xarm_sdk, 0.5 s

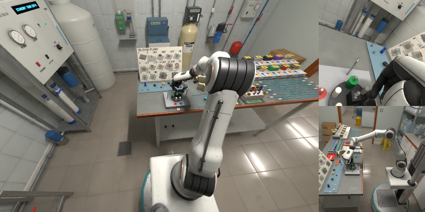R 652 -76 69, 0 2 -100, 55 84 1, 0, tips 24 52 155, 26 79 157, 9 62 104, -14 57 93, -30 56 84. Base. Camera 18 147 671, 63 -7 -77, -11 -99 0
arm.set_servo_cartesian([652.5, -75.7, 68.7, 179.2, -0.8, 146.9])
arm.set_gripper_position(0)
arm.move_thumb(24.1, 52.1, 154.8)
arm.move_index(26.1, 78.7, 156.7)
arm.move_middle(9.2, 62.1, 103.9)
arm.move_ring(-13.7, 57.3, 93.0)
arm.move_little(-30.3, 55.6, 83.6)
base.move(0.0, 0.0, 0.0)

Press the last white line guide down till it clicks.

arm.set_servo_cartesian([646.8, -74.2, 53.2, 179.3, -0.8, 146.9])
arm.move_thumb(28.3, 79.1, 138.9)
arm.move_index(31.1, 55.6, 140.9)
arm.move_middle(9.2, 62.2, 94.9)
arm.move_ring(-14.2, 57.7, 85.0)
arm.move_little(-29.2, 57.5, 76.8)
base.move(0.1, 0.0, 0.0)
